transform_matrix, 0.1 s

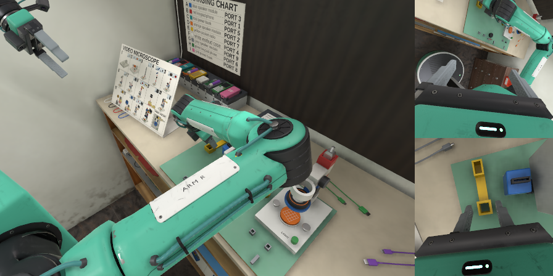R 655 -144 60, 39 -15 -91, -37 -93 0, 47. L 405 146 406, 13 -64 -76, -17 -77 62, 110. Camera 132 -470 651, 62 40 -68, 52 -85 -3
right matrix: 0.844 -0.368 0.390 0.655 -0.334 -0.930 -0.154 -0.144 0.419 -0.001 -0.908 0.060; gripper: 0.047
left matrix: 0.976 -0.173 0.129 0.405 -0.051 -0.765 -0.642 0.146 0.210 0.620 -0.756 0.406; gripper: 0.110

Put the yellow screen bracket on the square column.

right matrix: 0.844 -0.368 0.390 0.655 -0.334 -0.930 -0.154 -0.144 0.420 0.000 -0.908 0.054
